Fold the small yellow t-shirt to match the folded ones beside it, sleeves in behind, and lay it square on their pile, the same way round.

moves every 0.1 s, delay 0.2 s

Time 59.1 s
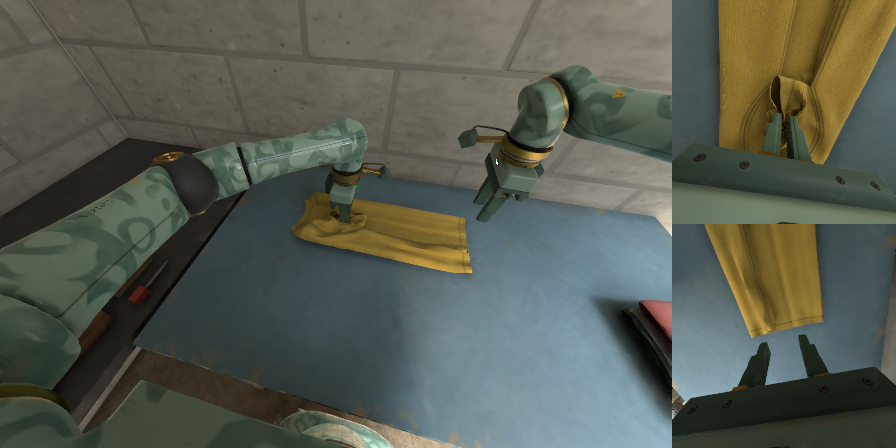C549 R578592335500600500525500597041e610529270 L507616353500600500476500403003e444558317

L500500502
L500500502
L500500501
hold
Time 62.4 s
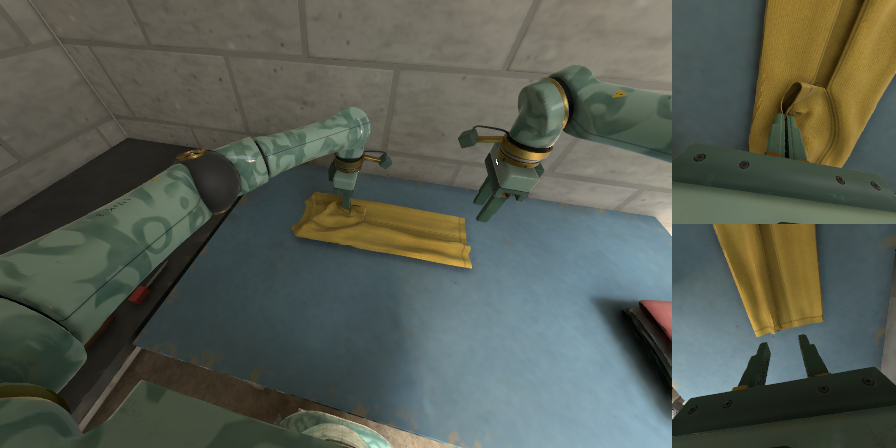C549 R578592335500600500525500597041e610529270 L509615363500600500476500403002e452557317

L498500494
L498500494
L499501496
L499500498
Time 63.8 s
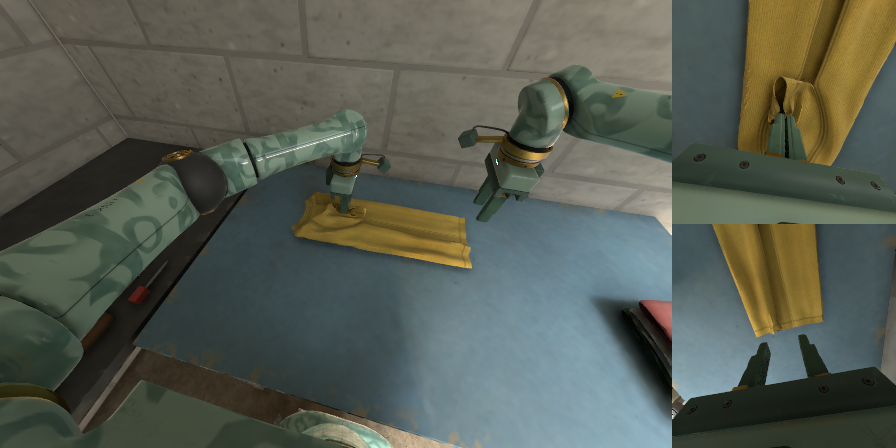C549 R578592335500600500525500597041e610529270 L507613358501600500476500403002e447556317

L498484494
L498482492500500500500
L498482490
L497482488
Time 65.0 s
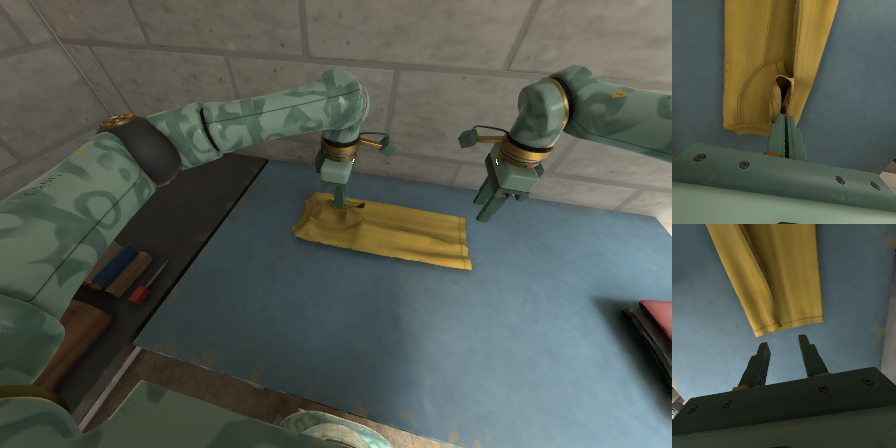C549 R578592335500600500525500597041e610529270 L503593341500600501476501403002e434544319

L495497480
L495498481
L496498482
L496499484
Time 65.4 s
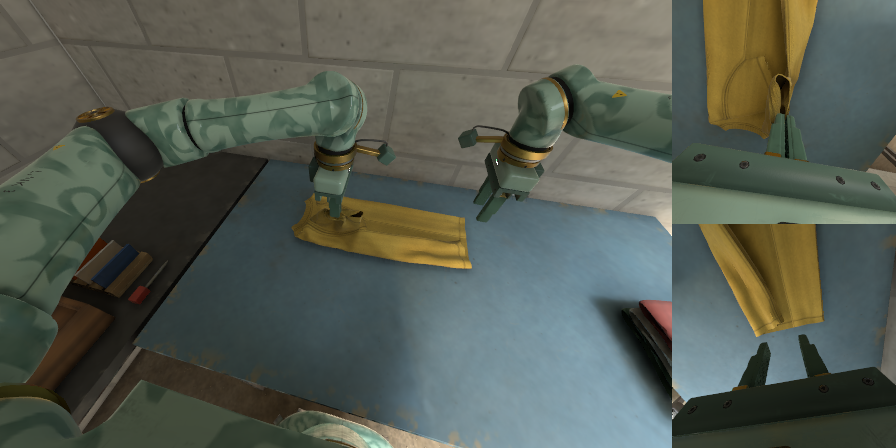C549 R578592335500600500525500597041e610529270 L501592332500600501476501403002e429542318

L496499486
L497499488
L498499491
L499500495
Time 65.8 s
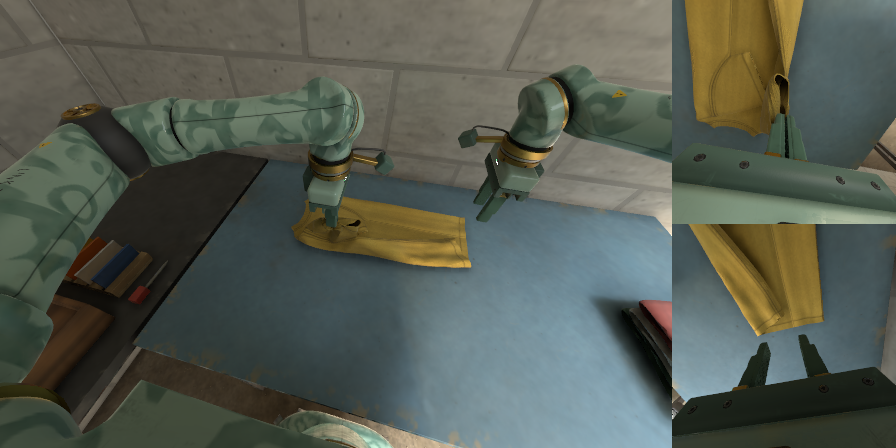C549 R578592335500600500525500597041e610529270 L499591326500600500476500403002e427541318

hold
hold
hold
hold
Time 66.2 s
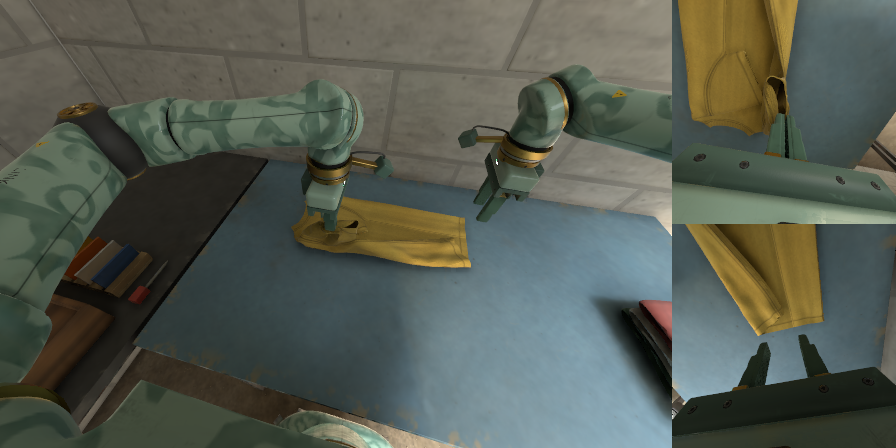C549 R578592335500600500525500597041e610529270 L499592325500600500476500403002e427541318

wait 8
L500500502
L501500505499500500500
L502501507
L502502508499500501500
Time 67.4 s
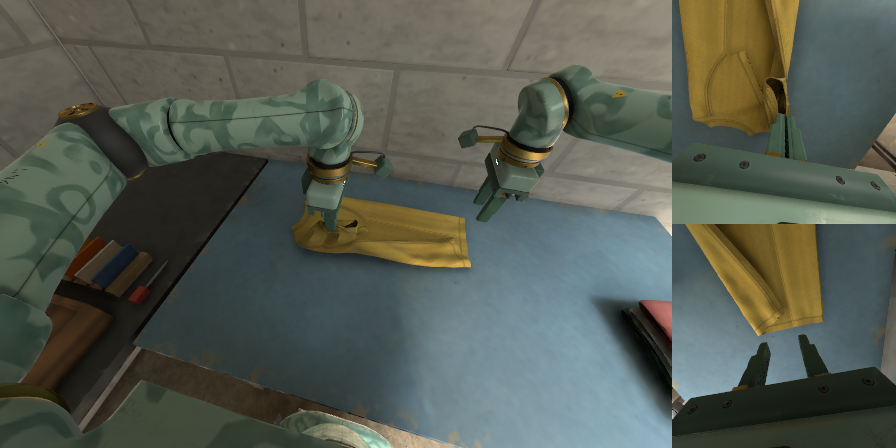C549 R578592335500600500525500597041e610529270 L499592326500600499476499403002e427541318

L502503510498500501500
L503503511498500500500
L503504512498500500500
L503505513497500501500
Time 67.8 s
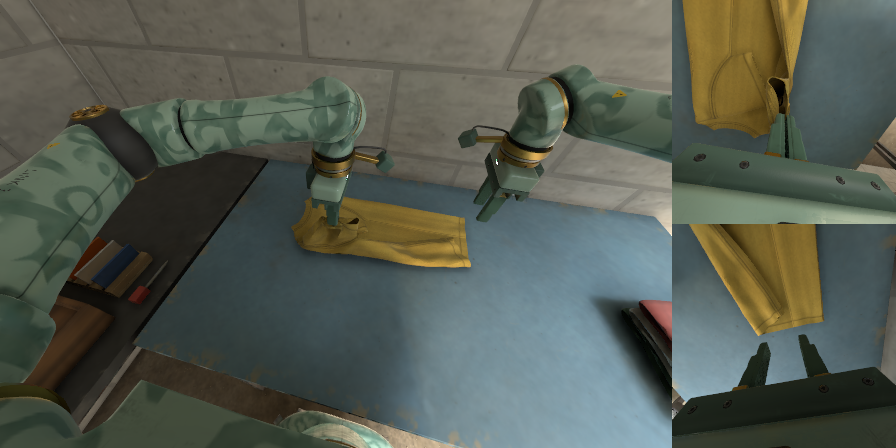C549 R578592335500600500525500597041e610529270 L501593330499600496476496403002e430543318

L504506514497500501500
L504507515497500501500
L503508515497500501500
L503509515496500501500
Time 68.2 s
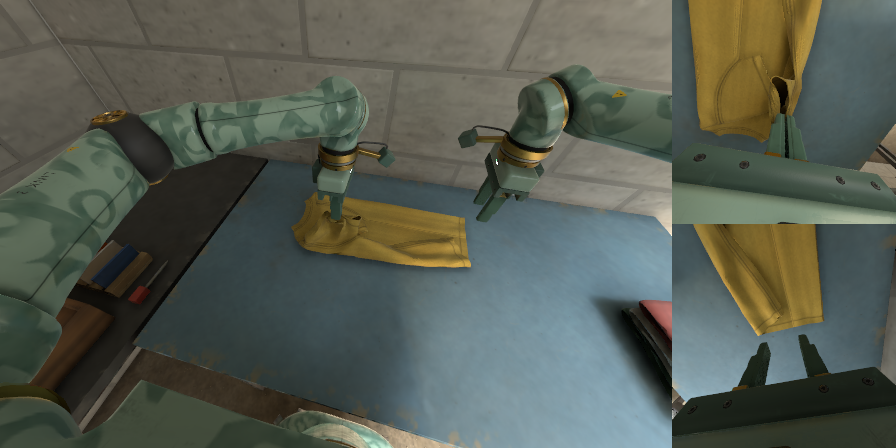C549 R578592335500600501525500597041e610529270 L502596337497600491476490403002e435544319

L504509515496500501500
L504510515496500501500
L504512514495500501500
L504512514495500501500
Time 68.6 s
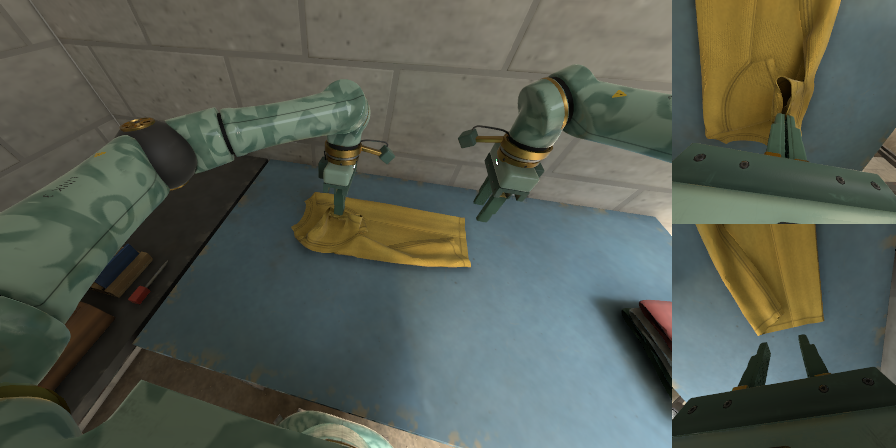C549 R578592335500600501525500597041e610529270 L504601344495599484476483404002e442547319

L503512512496500501500
L503513510497500501500
L502513509496500501500
L502513508496500501500
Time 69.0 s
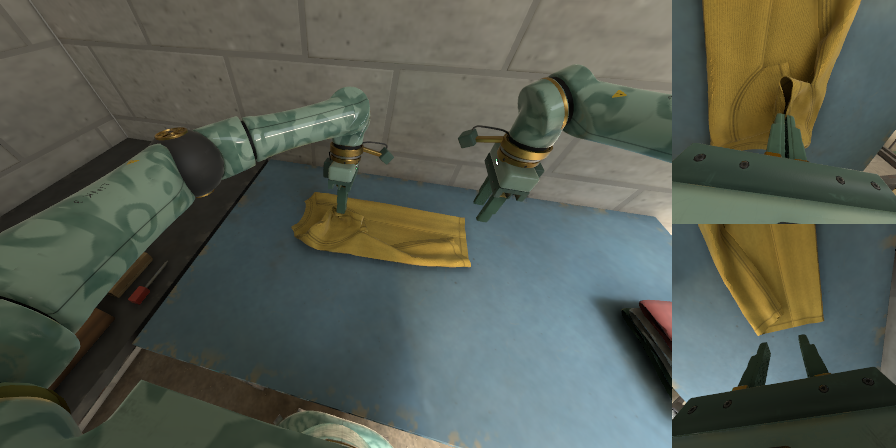C549 R578592335500600500525500597041e610529270 L505607349494597476477476406002e451550318

L502512507497500501500
L502511506498500501500
L502509506
L501507506500500500500
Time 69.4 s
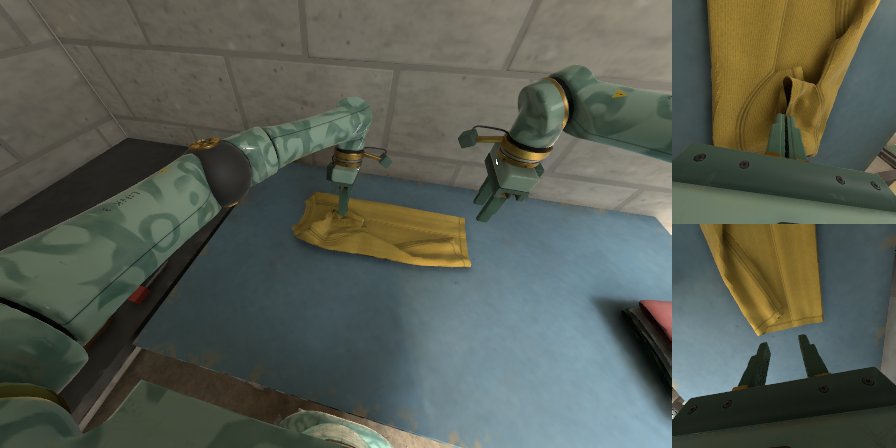C549 R578592335500600500525500597041e610529270 L506612353493595471477470407002e461552316

L501505506
L502503504
L501501502
hold
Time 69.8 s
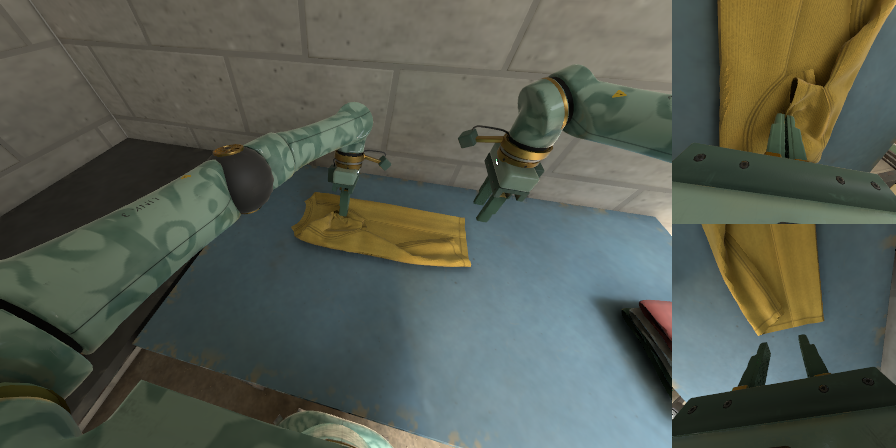C549 R578592335500600500525500597041e610529270 L507615355493595470477469408002e469553313

hold
hold
R498502499500498500500
R495506500500497499497
R493509500500495499500
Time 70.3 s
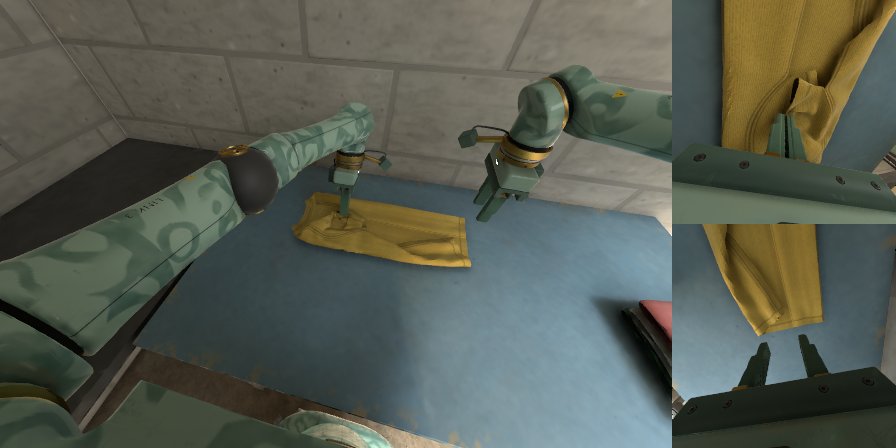C549 R578592335500600500524500597041e610529270 L507615356493595471477470407002e469553313

R492511500500493500496
R490514500500492500500
R490517500500491500497
R490520500500490500500
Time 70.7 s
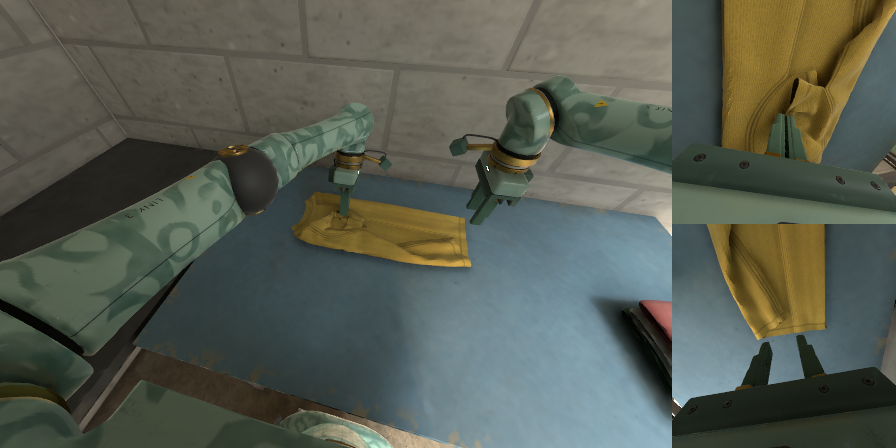C549 R575597335500600500516500599035e608531272 L507615356493595471477470407002e469553313

R491521501500489500500
R493522500500490500500
R495521500500492500500 L500500500499500500500
R497521499500495500500
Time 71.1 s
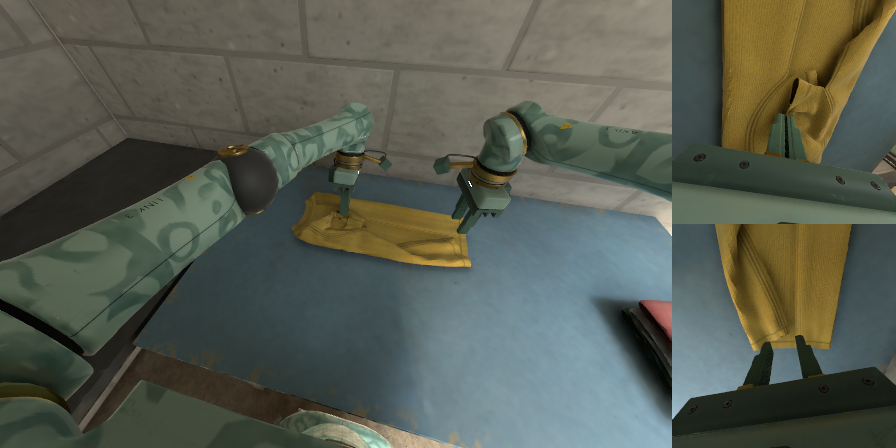C549 R571606336501600500500500600032e606536275 L507615356493595471477470407002e469553313

R498519499501498500497 L500499499
R498517500
R499515500
R500512499
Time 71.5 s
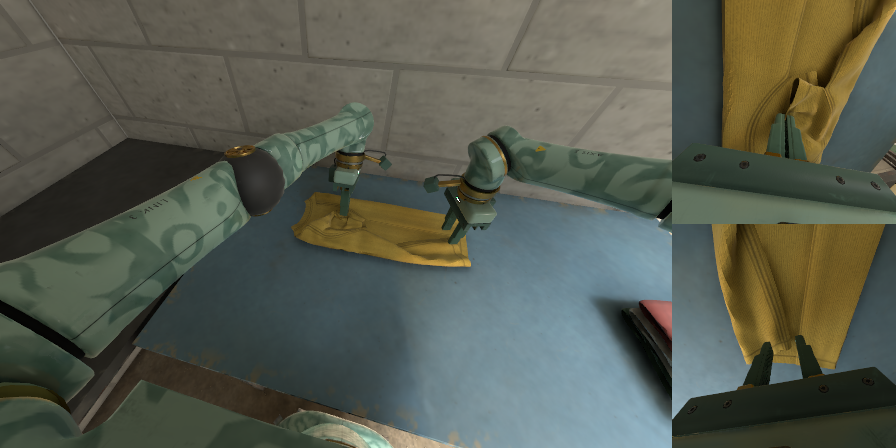C549 R570615335501600500493500600029e604541275 L507615356492595470477469408002e471552312

R500507499
R499503499
hold
R500500500
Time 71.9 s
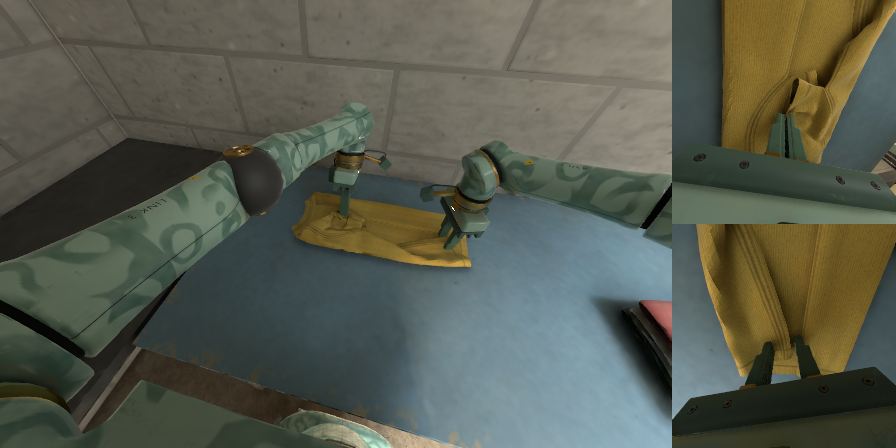C549 R570620335501600500493500600029e604543276 L507615356492595470477469408002e471552312

hold
R500499499500500500494
hold
R500500498500501500496
R500500497
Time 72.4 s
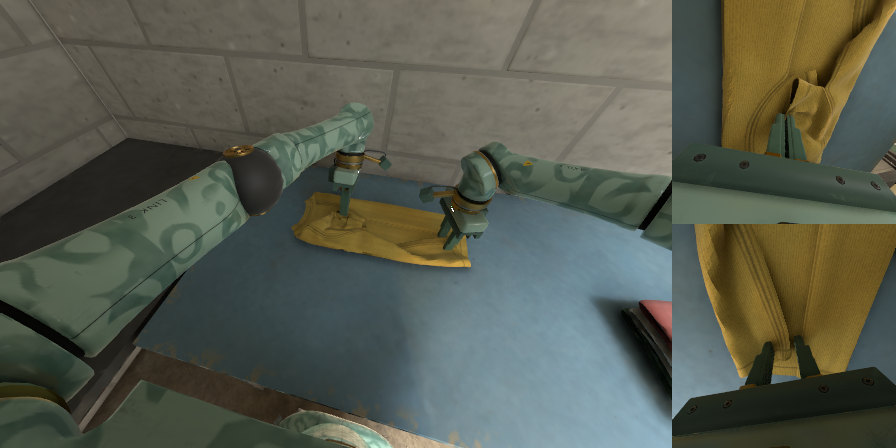C549 R570620335501600500493500600023e604543276 L507615356493595470477469408002e471552312

R500499497500500501494
R500499498
R500500498500500500496
R500500497
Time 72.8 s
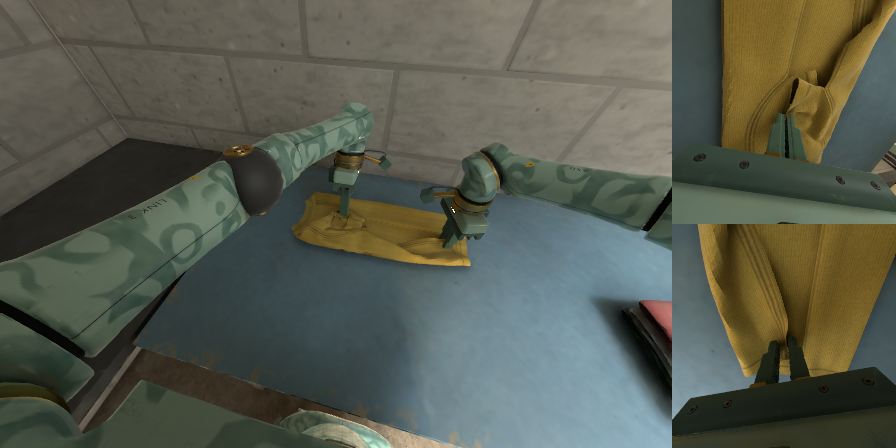C549 R570620334500600500494500600014e605543275 L507615356493595470477469408002e471552312

R501499497500500500497
R501499497
R500500498500500500495
R500500498
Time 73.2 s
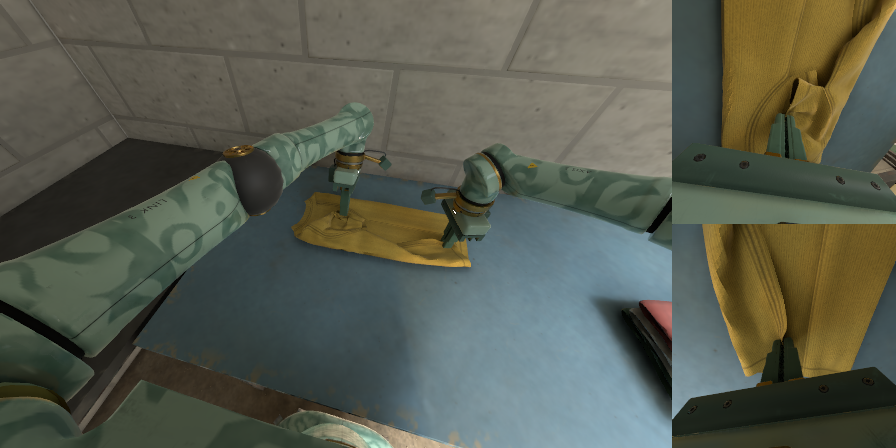C549 R570620334500600500494500600003e606543274 L507615356493595470477469408002e471552312

R500500497
hold
hold
hold
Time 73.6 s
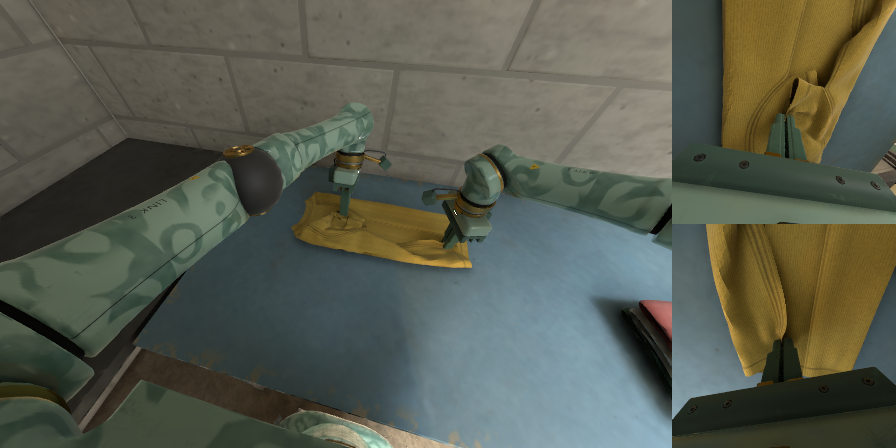C549 R570620333500600500494500600003e606543274 L507615356493595470477469408002e471552312

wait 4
R501500500
hold
hold
R500500499
hold
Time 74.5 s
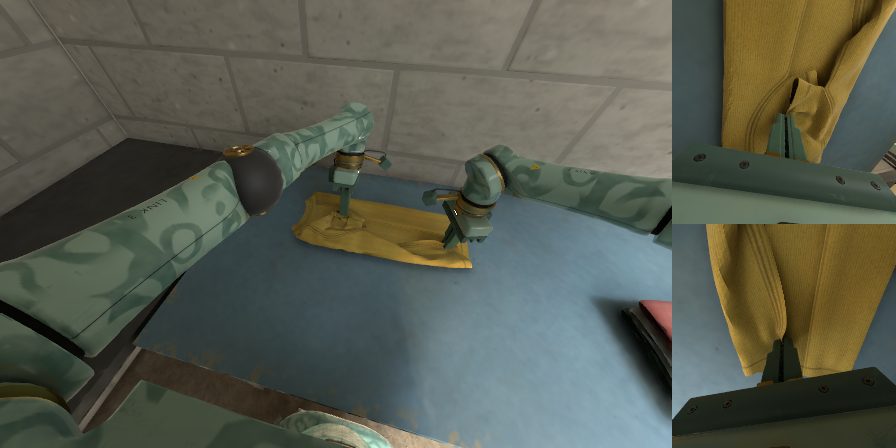C549 R570620333500600500494500600003e606543274 L507615356493595470477469408002e471552312

hold
R500497499500501500500
R501494497500502500500
R502491496500503500500
R501490496500503500500
R501490495500504500500
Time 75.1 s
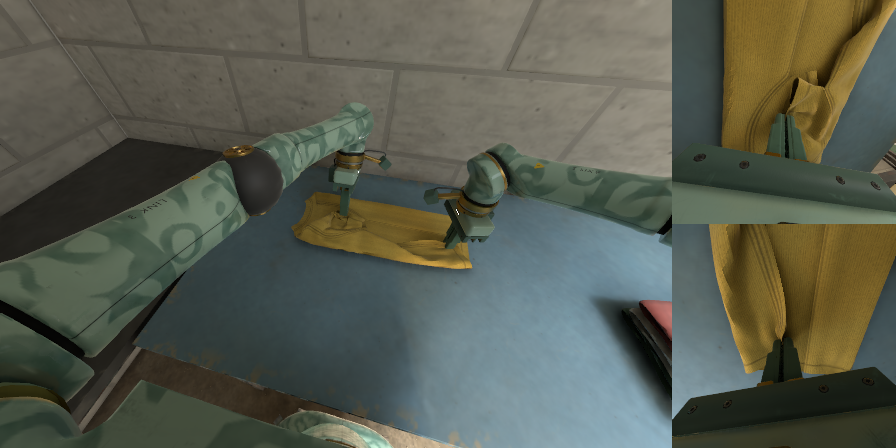C549 R571618332500600500497500600003e608542273 L507615356493595470477469408002e471552312

R502490494500504500500
R502490493500504500500
R502491492500505500500
R502492492499505500500
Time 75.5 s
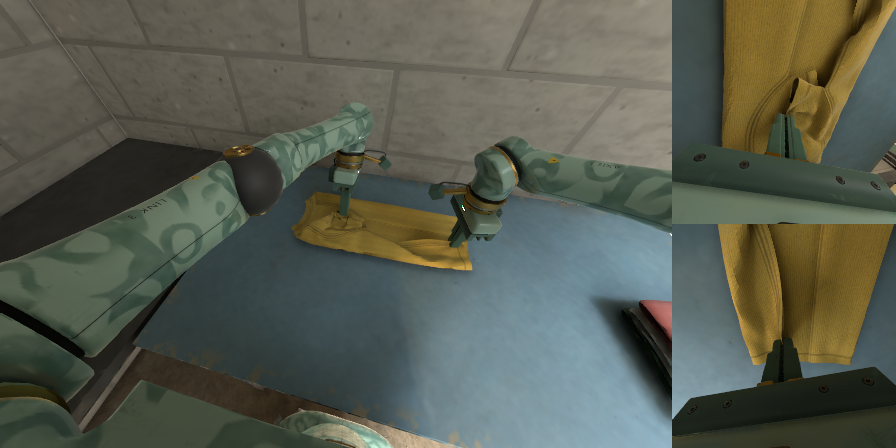C549 R571614330500600500503500600003e610540271 L507615356493595470477469408002e471552312

R502493490498505500500
R502494487496506501500
R501494483493506501500
R501495482492506501500
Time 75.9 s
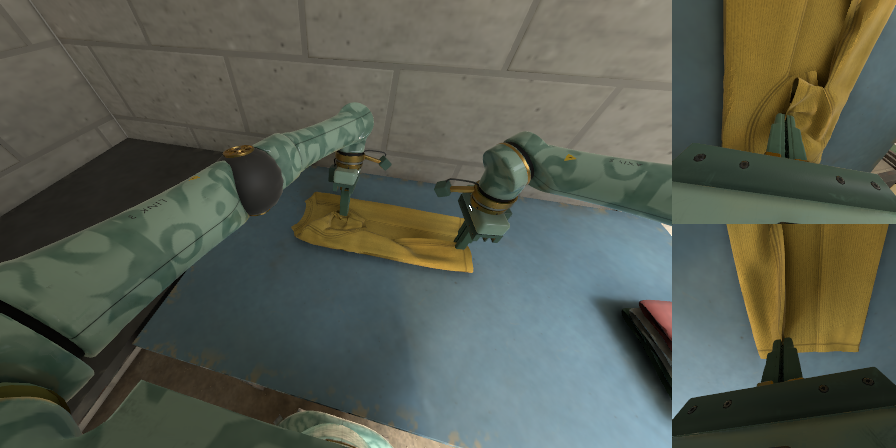C549 R572611325499600497511503599003e613538269 L507615356493595470477469408002e471552312

R501496482492507501500
R501497485492507501500
R501498490492506502500
R502500496491504502500
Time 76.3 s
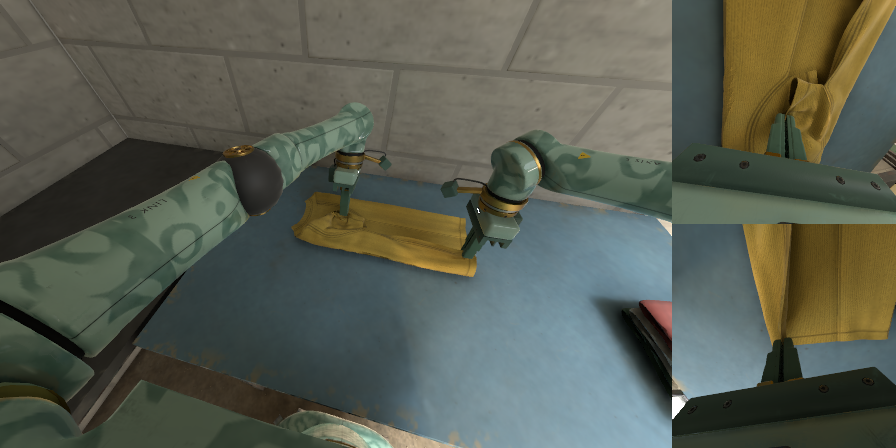C549 R573609317496599485522516596003e614537267 L507615356493595470477469408002e471552312

R502503501489501503500
R502506505489500503500
R502507506489500502500
R502507505490500502500
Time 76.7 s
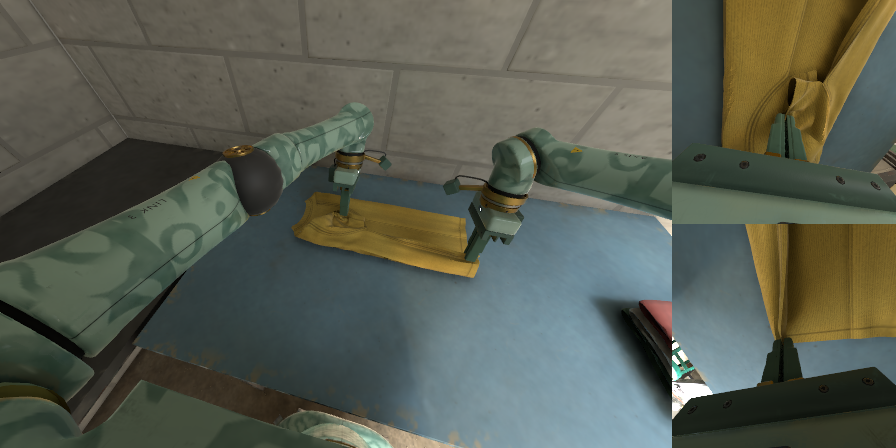C549 R574610318492595471523530592003e610538272 L507615356492595470477469408002e471552312

R501506505492500502500
R501506504494500502500
R500505503495500501500
R500505502496499501500
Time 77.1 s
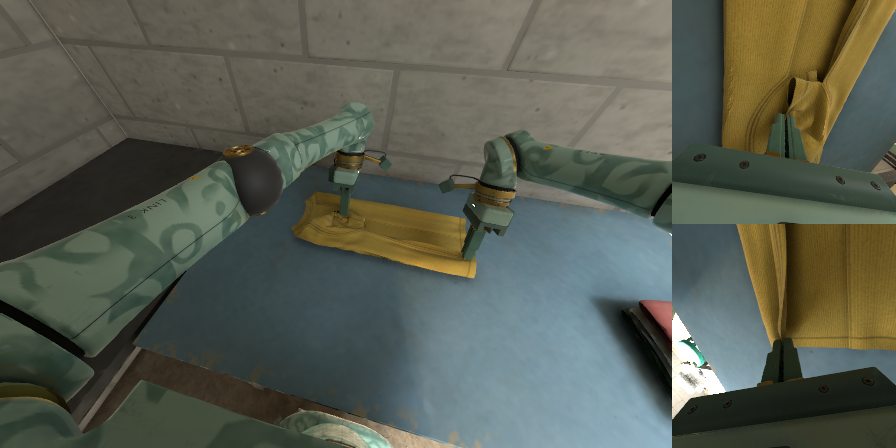C549 R575613320489590459522543588003e602541277 L507615356492595470477469408002e471552312

R500504501497499501500
R500503501497500501500
R500503500497500501500
R500502500498500500500
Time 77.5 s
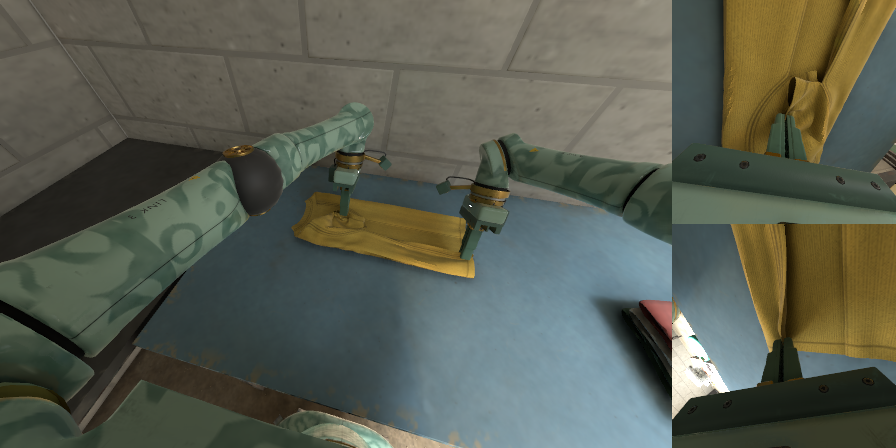C549 R575615321488587453521549585003e597543280 L507615356492595470477469408002e471552312

hold
hold
hold
R500499500500500500510 L500500500501500500510
R500499500500500500507 L500500500502500500508
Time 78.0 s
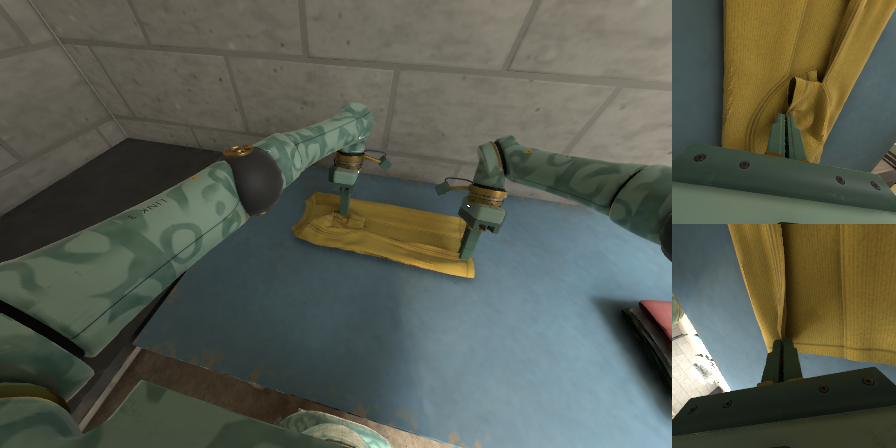C549 R575616321488587452521550584003e596544281 L507615356493595470477469408002e471552312

R500500500
R500500501500500500506 L500499501501500499503
R500500502501500500500 L500499502502500499500
R500499502501500500505 L500500502502500499504
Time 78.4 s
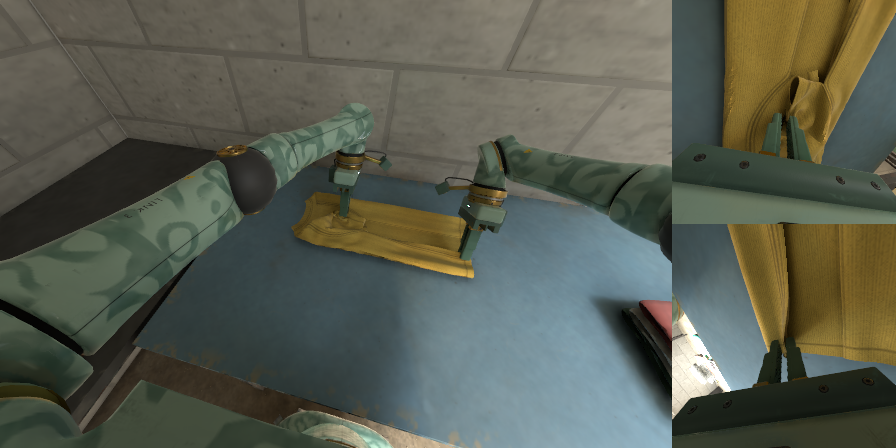C549 R575616322488587452521550584013e595544281 L507615356493596472477471407010e468553313

R501499503501500500500 L500500502502500500500
R501499504502500499500 L501499503503500500500
R501499505504500499500 L502497505504500499500
R502497507506500498503 L501495507504500498503
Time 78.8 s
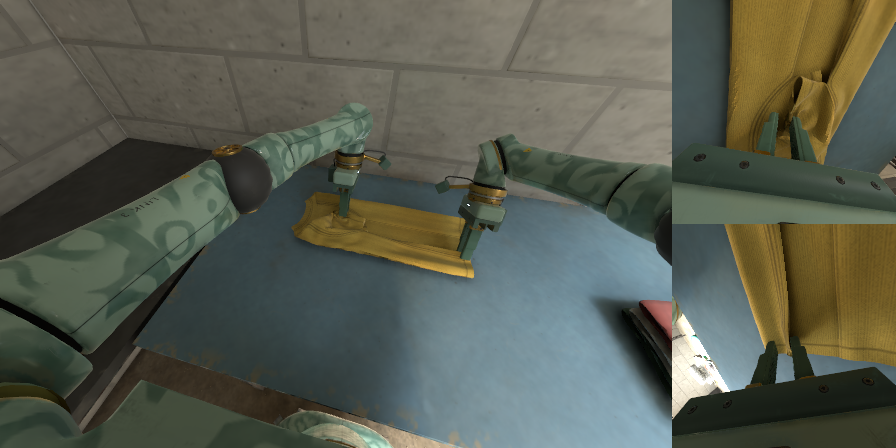C549 R575616323488588454521548585020e594544281 L507615357493597476477475406018e466553314

R503495508508500498500 L501493507504500498500
R502494509508500498500 L502491507505500499500
R502492510507500498500 L502489507505500499500
R503490509507500498504 L501488506505500499505
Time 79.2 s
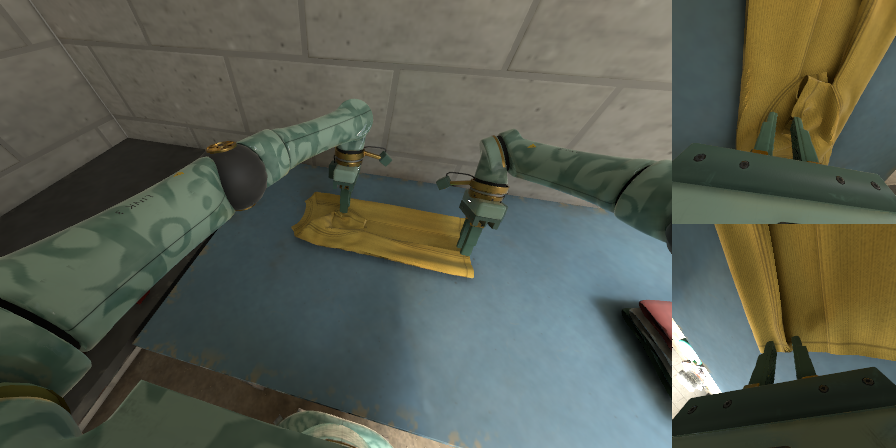C549 R576615326490592462522539589023e597542280 L508613360495598481476480405021e464551315

R503489508508500498500 L501487503505500499500
R503488507509500498504 L502486499504500499504
R502484506509500498500 L502484495504500499500
R502481505509500498503 L502482493504500499504
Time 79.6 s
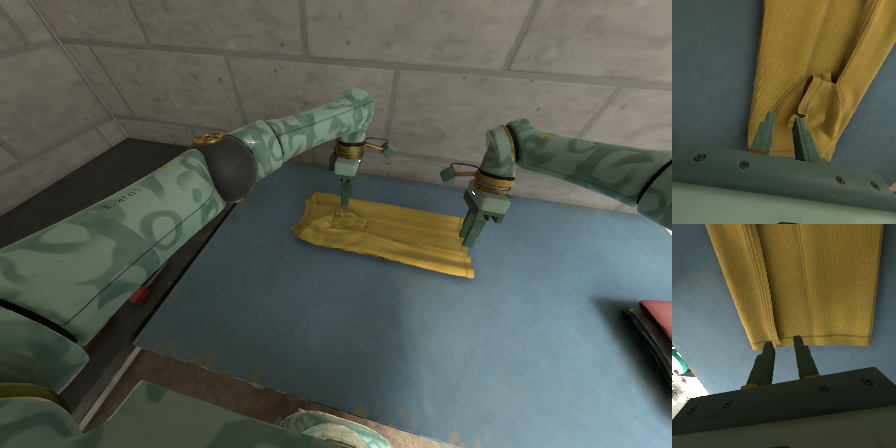C549 R577611331493596473523528593031e601538278 L509608362497599489476488404030e459549317

R503479505509500498500 L502481492503500499500
R503478505508500498503 L502480490503500499503
R503476504507500498500 L502479489503500499500
R502475503507500498503 L502478488503500499503
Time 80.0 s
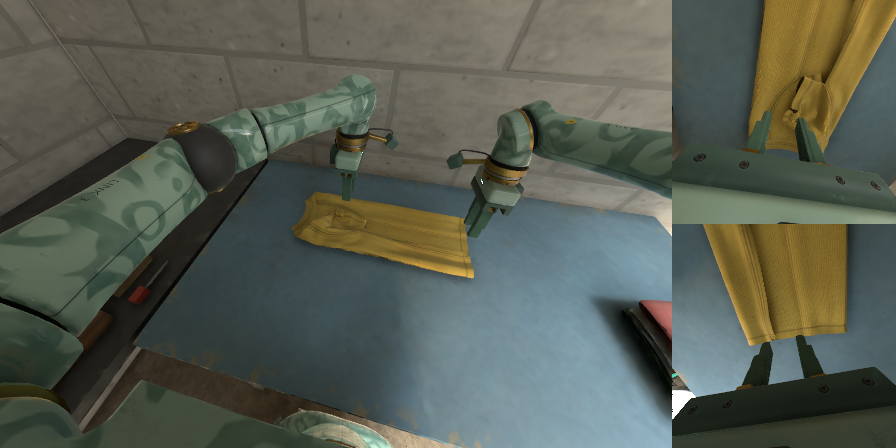C549 R579601334497599488524513596037e606533274 L510599359498600495476495403037e452546318

R502475503508500498500 L502478486503500499500
R503477503507500498500 L502480487503500499500
R502486501 L502488492
R500495500501500500500
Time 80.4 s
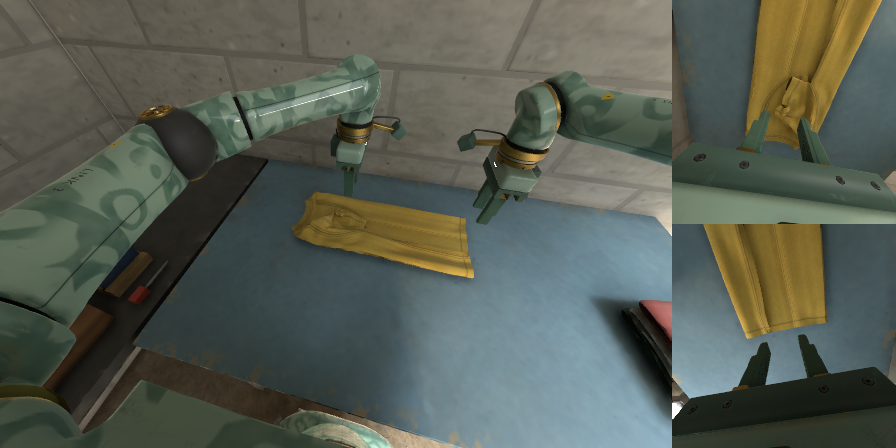C549 R580590336500600499524501597040e609527271 L511590354500600501476501403040e447541319

hold
hold
hold
L499499499 B499495505
